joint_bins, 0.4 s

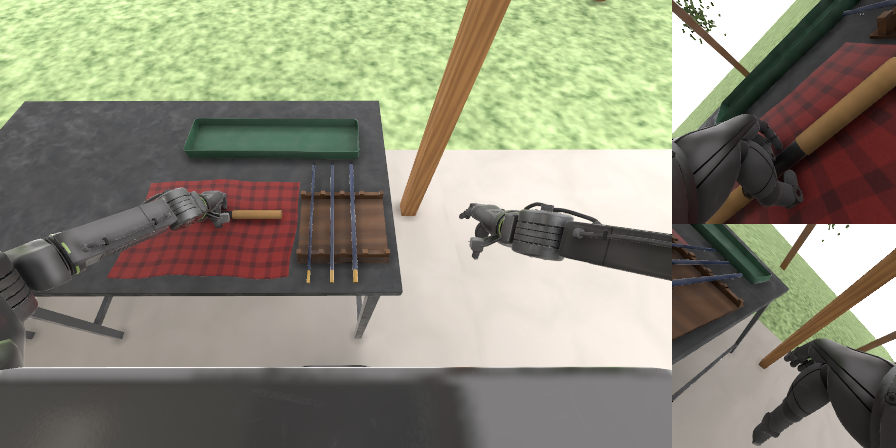R joints 77 77 -115 125 22 -47 80, 425 -297 111, 0 0 -100, 100 1 0, 81, tips 13 -10 103, 18 89 104, 3 90 105, -11 90 102, -24 88 86. L joints 44 53 -77 84 29 -36 59, 542 307 6, 0 -1 -100, -100 -1 0, 19, tips 14 -18 91, 14 -61 92, 5 -36 60, -8 -34 53, -18 -33 47. Torso joints 870. Base. Head 0 59. Camera 121 0 664, 51 0 -86, 0 -100 0

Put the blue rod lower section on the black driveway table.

128 128 128 128 128 128 128 255 128 128 128 128 128 128 128 128 128 128 128 128 128 128 128 130 130 128 132 130 126 127 59 128 128 128 128 129 128 128 128 128 128 128 130 128 127 130 128 128 128 128 128 128
